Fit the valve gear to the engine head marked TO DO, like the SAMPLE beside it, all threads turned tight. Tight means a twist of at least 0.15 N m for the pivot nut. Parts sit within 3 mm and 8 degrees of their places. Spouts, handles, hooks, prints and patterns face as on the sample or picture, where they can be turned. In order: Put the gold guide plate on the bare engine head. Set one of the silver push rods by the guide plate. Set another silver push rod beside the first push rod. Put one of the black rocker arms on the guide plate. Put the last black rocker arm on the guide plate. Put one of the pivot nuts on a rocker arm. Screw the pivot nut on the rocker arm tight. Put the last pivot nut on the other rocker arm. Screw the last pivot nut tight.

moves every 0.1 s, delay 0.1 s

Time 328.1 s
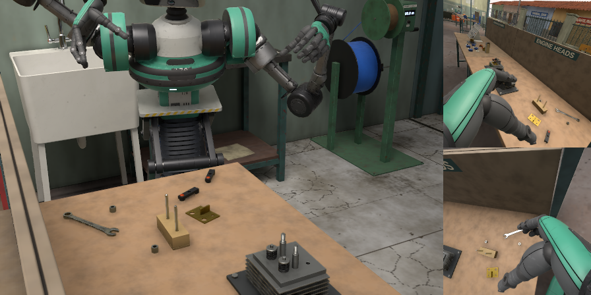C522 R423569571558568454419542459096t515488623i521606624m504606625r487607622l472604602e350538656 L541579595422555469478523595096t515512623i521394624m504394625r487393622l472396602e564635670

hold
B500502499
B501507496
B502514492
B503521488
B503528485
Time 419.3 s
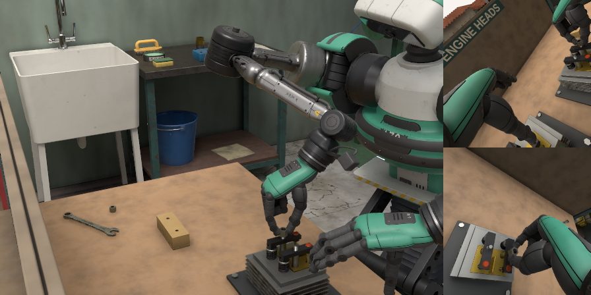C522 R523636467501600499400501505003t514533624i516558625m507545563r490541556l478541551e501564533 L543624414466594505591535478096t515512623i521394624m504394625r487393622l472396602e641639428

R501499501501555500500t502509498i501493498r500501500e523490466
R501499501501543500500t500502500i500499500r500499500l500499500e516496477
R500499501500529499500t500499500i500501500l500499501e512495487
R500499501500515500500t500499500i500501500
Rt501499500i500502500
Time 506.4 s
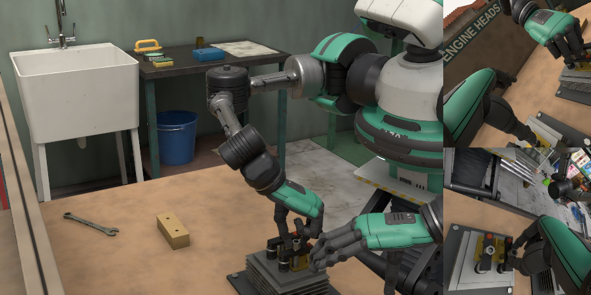C522 R529636457500600500600500496004t514531624i516556626m506544573r490540565l479539558e497586536 L543624414466594505591535478096t515512623i521394624m504394625r487393622l472396602e641639428

R499499500499558500500m500500497r500500497
R499499501499555500500t503511497m500500497r500500497l500500498e494476538
R499499501499549500500m500500497r500500497l500500498e499468525
R499499501499545500500
R499499501499542500500m500500497r500501497l500501498
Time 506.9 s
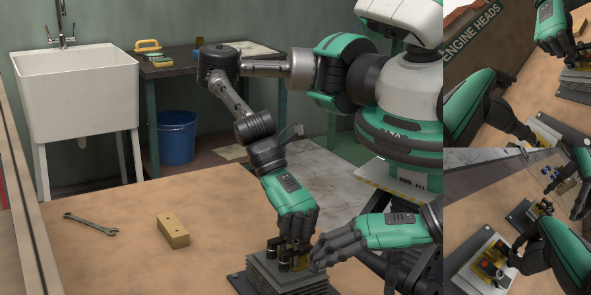C522 R529636456500600501548501412003t514532624i516557626m506544568r491540560l479539554e493572556 L543624414466594505591535478096t515512623i521394624m504394625r487393622l472396602e641639428

R500499502499541500500e507469500
R500499502500540500500m500500497l500501498
R500499502500543500500r499501499e507482486
R500500502500548500500
R500499502500553501500m500501498r499501499l500501499e511490465
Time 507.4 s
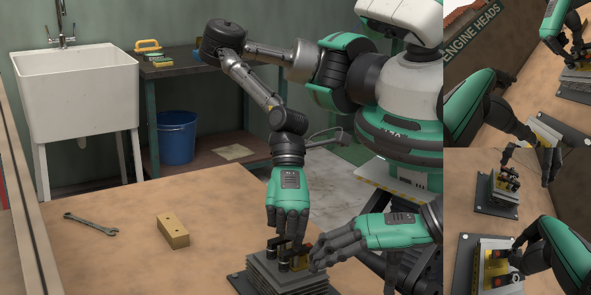C522 R528636457501600501477501403003t515533624i516557626m506544564r490541557l479541552e496562552 L543624414466594505591535478096t515512623i521394624m504394625r487393622l472396602e641638428

R501499502500556501500e514489458
R501499501500557501500
R501499501500557501500t501510497r500502499e522495451
R501499502500557501500
R501499502500558501500
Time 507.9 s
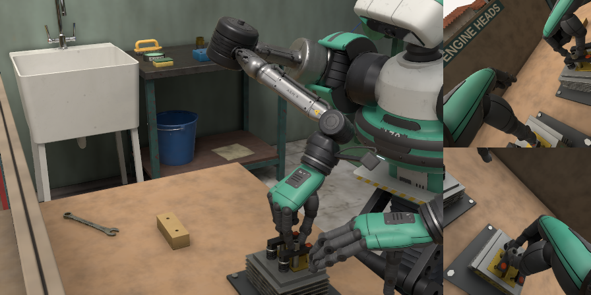C522 R528636457501600500407501464004t515532624i516557626m506545563r490543556l478542551e504560530 L543624414466594505591535478096t515512623i521394624m504394625r487393622l472396602e641639428

R502499501500558501500e522511461
R502499501501557501500i503486495e522510466
R502499501501549500500t500505499i501493498e523501472
R502499500500538500500t501500500i499500500e519495481
R501498500500523501500t500499500i499501500
